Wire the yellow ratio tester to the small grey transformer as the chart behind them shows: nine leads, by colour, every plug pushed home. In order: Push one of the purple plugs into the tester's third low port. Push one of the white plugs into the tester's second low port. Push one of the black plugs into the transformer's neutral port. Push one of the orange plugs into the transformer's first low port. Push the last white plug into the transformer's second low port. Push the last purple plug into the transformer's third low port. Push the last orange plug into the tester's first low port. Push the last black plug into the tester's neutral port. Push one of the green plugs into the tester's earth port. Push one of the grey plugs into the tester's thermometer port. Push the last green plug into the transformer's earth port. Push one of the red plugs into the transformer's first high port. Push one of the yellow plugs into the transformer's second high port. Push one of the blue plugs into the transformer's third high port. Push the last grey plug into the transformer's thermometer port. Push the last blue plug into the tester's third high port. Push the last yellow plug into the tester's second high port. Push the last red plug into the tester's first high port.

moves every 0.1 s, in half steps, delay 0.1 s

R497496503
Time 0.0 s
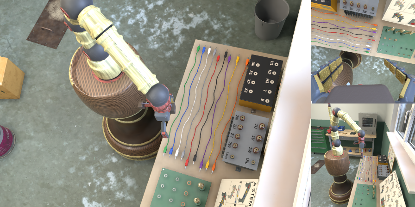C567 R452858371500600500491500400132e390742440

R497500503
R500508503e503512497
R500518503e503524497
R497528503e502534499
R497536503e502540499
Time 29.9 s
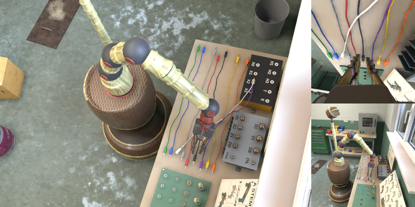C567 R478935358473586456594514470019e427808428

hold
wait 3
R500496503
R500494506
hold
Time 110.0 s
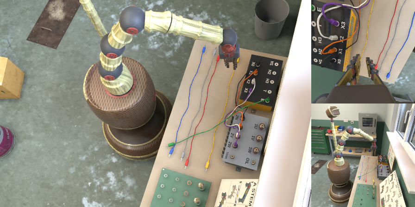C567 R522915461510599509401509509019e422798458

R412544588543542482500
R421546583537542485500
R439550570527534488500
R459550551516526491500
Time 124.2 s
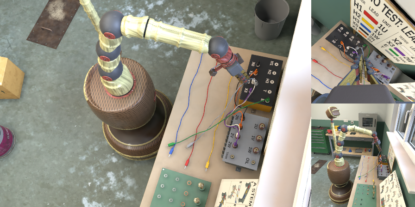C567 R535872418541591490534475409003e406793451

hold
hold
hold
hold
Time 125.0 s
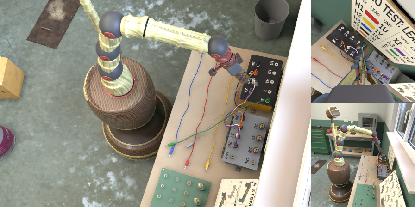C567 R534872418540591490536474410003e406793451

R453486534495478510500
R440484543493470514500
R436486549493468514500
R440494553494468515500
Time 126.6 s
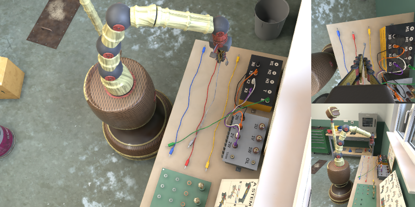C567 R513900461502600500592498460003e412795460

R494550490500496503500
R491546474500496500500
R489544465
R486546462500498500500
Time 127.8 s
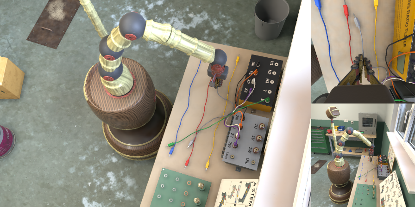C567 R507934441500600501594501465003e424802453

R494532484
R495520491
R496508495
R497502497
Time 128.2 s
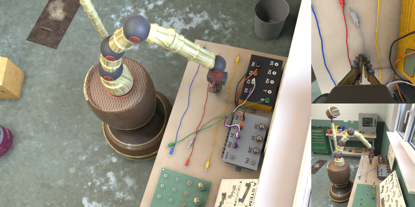C567 R506941438500600500594500465003e427804451

hold
hold
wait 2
R500496500500500500516
hold
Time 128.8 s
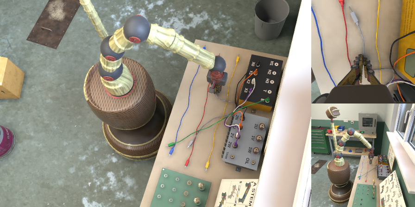C567 R506941438500600500594500465003e428804451

hold
R497498500
hold
hold
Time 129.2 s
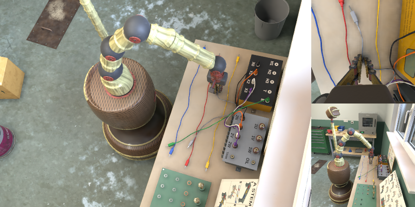C567 R506941438500600500594500465013e428805451

hold
hold
R499496498
R499494498
R499486498
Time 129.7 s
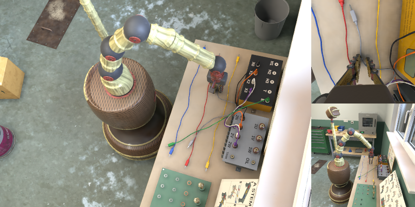C567 R506941438500600500594500465019e428805451

R497472500500502500500
R500462503503510500500
R504458507504524502500
R508464509508542504500
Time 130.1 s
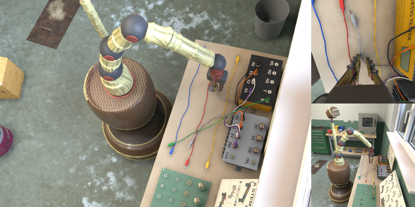C567 R507936439500600501591501459019e425803451

R512474514511560507500
R514482517514572507500
R513486518514578507500
R510488518513580510500
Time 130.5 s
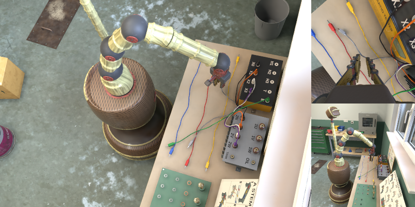C567 R510931442498599510563509423019e426803450

R510490518515580511500
R509492516514578514500
R506492516516578515500
R504492517516578515500
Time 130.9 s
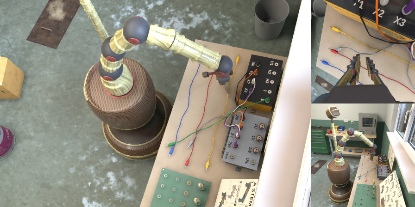C567 R512929446498598521507521403019e427804449

R501492517516578518500
R500492518517576520500
R500492518517574520500
R497494518517574523500
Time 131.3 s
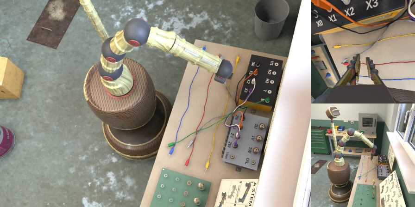C567 R513928450501594533450529419019e428804447

R496494519518574524500
R495494522519572526500
R495496525519570526500
R495506525518560524500
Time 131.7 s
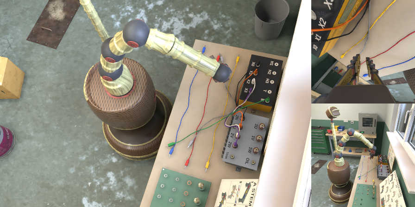C567 R512927455505590544410523462019e427804446

R498518523516546518500
R501526520509530511500
R500528516504516505500
R499522511503506500500
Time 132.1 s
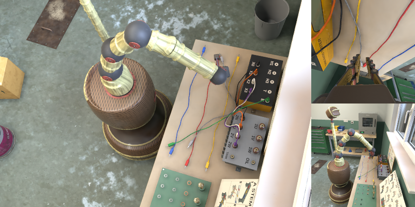C567 R513932460509586550401514493019e428805445

R498510504
R500502500
hold
hold
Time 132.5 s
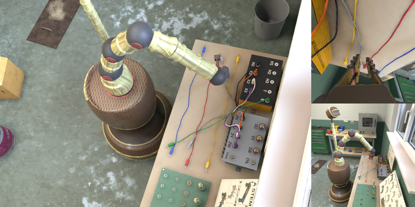C567 R513935461509586551401514495019e430807445

hold
R500494503
R501494510500498503500
R508492528499494508500
R515492545499488514500
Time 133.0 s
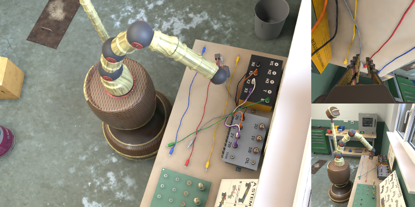C567 R513935463507586551401512493019e430807445

R518496555497486515500
R517502554497488515500
R510502536499492511500
R502500514
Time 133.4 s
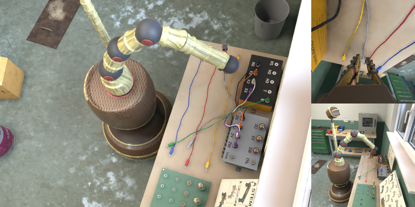C567 R518935474493587549401501484019e438811450

R498496501
hold
hold
hold
hold
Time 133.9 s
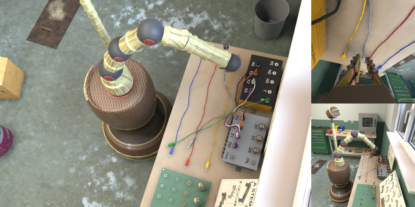C567 R518935475492587549401500483019e440812451

R497500503
R495502507500498500500
R493508516
R492516522
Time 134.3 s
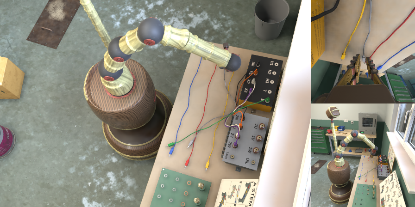C567 R517936476491587549402500483019e440812451

R494520521
R496518514500500500481
R496512508
R497506503
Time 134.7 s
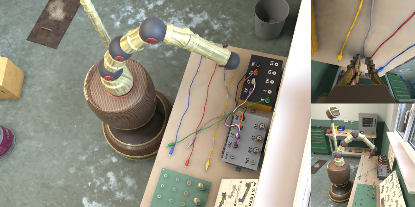C567 R517940480491587549402499482019e442814453

hold
hold
hold
R497500500
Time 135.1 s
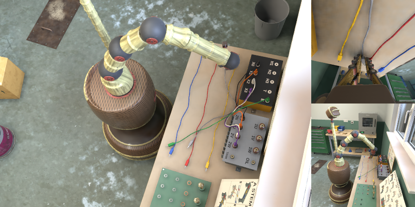C567 R517941480491587549402500483012e442814453

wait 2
R497498500
R497494500
R499480498498500501500
R505460493494498500500
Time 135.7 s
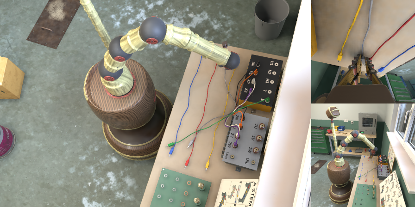C567 R517941481491587549402500482012e442814454

R520438480481494503500
R533426467467490504500
R551420455450486506500
R564418446437482503500
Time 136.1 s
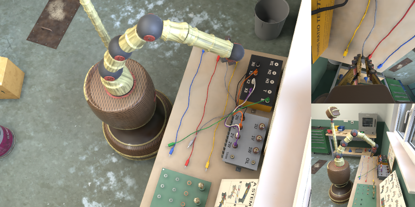C567 R521929477488592537402496479012e440811456

R570418441431480496500
R568422438428480490500
R564422436429478481500
R562424437434476475500
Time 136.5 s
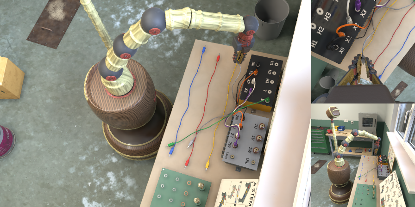C567 R535913465488599488406485471012e443813465

R559434434437474469500
R560448431441470464500
R562472424445466460500
R561490420452464459500
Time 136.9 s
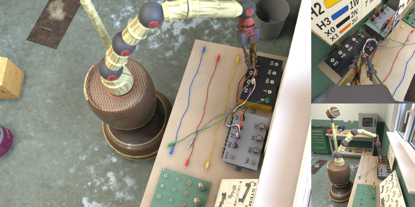C567 R548900450513583445409489460012e440811471

R555508422462464461500
R548522430472468466500
R534538447481476477500
R524548464490486488500
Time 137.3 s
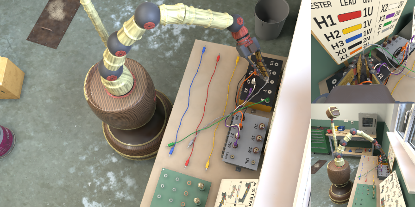C567 R561901434548556432419498441012e437810468

R516544476
R510532484
R502518490500498500500
hold
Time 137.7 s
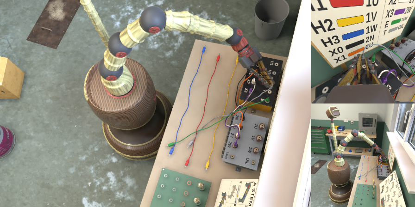C567 R566910428554550433423499437012e442815467

R496498498
hold
hold
hold
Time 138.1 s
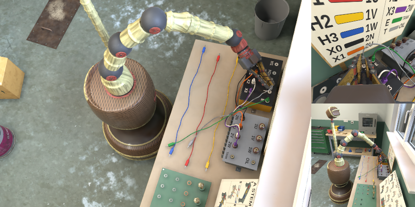C567 R566911428555550433423499436012e443815466

hold
R497496497500500497500
R497500497502500496500
R495506497502500493500
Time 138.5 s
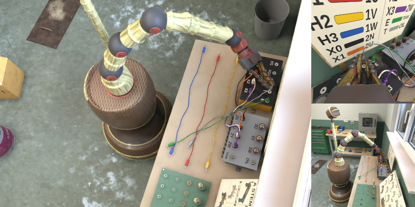C567 R566911428556550433423500436012e443815466

R495508497
R497508497500500497500
R499508498
R499508498
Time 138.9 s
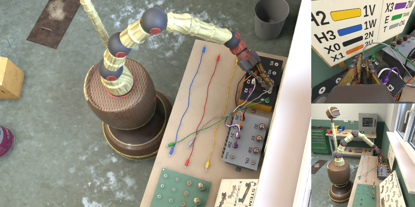C567 R565914428557548434423503436012e443816466

R499508498
R499510498
R499512498
R499512498
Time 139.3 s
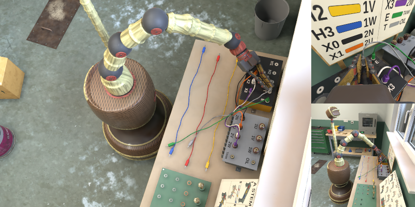C567 R565915428557548433423503436012e444817466

R499514498
R499512498
R499516498
R499518498
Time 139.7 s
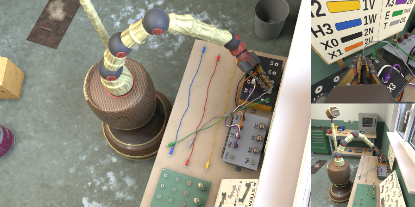C567 R565917428557548433423503436012e445818466

R499522498
R499526498
R499530498
R499498498500500500500
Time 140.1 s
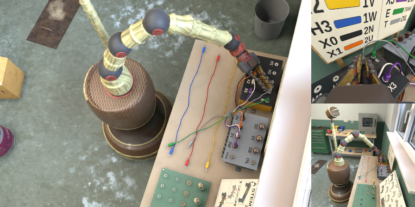C567 R565918428557548433423503436012e446819466

hold
R499498498500500500500
hold
hold
hold
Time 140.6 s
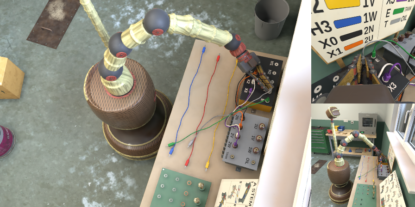C567 R565918428557549433423503436012e445818466

R497496500500500500500
hold
hold
hold
hold
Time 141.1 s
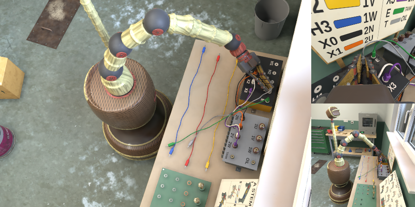C567 R565918428557549434423503436012e445818466

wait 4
R497496500500500500510
R497496500500500500507
hold
hold
hold
R497498497
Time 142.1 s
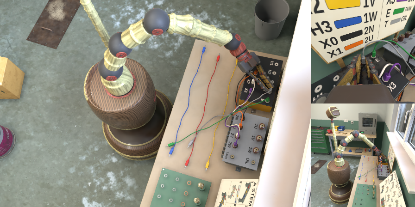C567 R565918428557549434423503436018e445818466

hold
R499498498
R497494503499500498500
R489484509497500500500
R483466517497500505500
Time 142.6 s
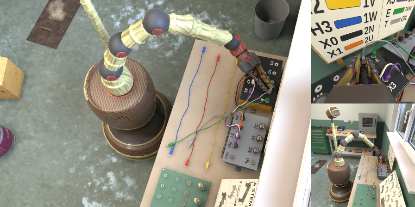C567 R565918428557549434423503436019e445818466

R478440527494500515500
R472424526491500526500
R462422514488502539500
R446434496488502547500
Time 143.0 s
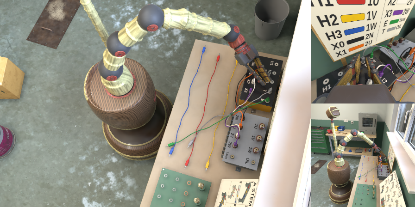C567 R561907433552552432424492436019e439813469

R427458473489500552500
R410480453493498553500
R401496439496498554500
R399506436498496554500
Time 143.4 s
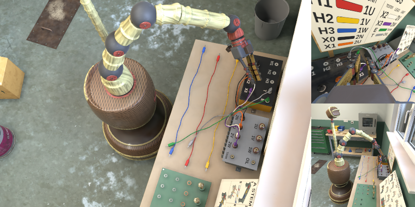C567 R546898429531561428433460437019e432807467

R399518436503496553500
R399524436507494552500
R398530435511492551500
R395532434514490548500
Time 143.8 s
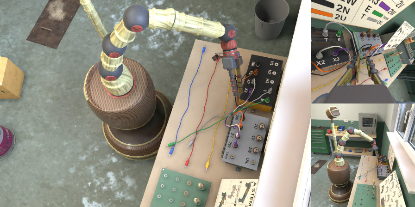C567 R525902416510570430456439434019e427803461

R395534434518490545500
R395536434521488543500
R393536436524486540500
R392534434527484538500
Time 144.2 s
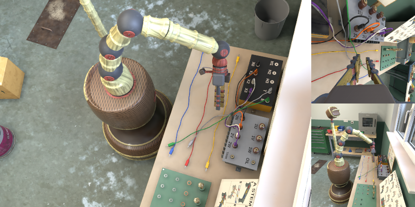C567 R503910403491579439484438423019e421800454

R393532436528482536500
R392532437531480534500
R392532437533480530500
R392532437535478526500
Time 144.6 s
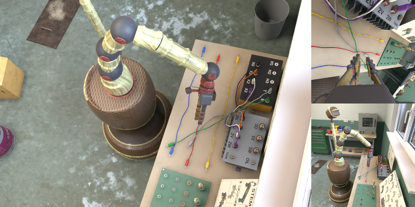C567 R480918389476586454511455411019e415798446

R393532439534478521500
R402534446533480517500
R423540458524484513500
R446544470516490510500
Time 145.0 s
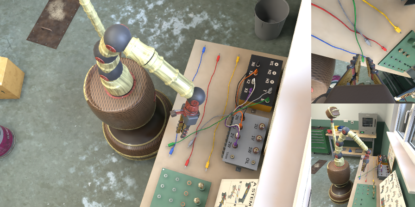C567 R458926376468591473531483406019e410798437

R470538483507494505500
R486526493501498502500
R494512500
hold
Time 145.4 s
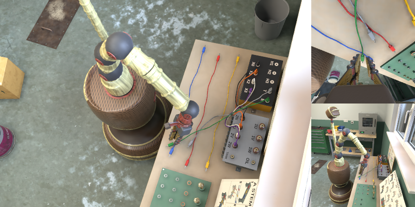C567 R450934371466591479536492407019e412800431

R498498501
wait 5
R498496504
hold
hold
